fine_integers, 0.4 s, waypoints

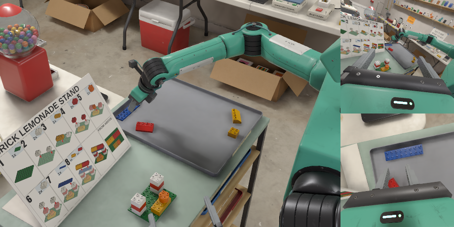R 756 -175 76, 45 -5 -89, -12 -99 -1, 41. L 326 341 328, 63 -77 -7, -75 -63 21, 110. Camera 118 803 1029, 34 -68 -65, -89 -46 1
75640,-17515,7643,30294,-1916,7210,4133,32624,34115,32775,17847,-6254,15052,11000

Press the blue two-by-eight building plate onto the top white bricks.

80715,-20358,5883,30220,-2046,7434,4133,32607,34132,32784,17837,-6270,15067,11000
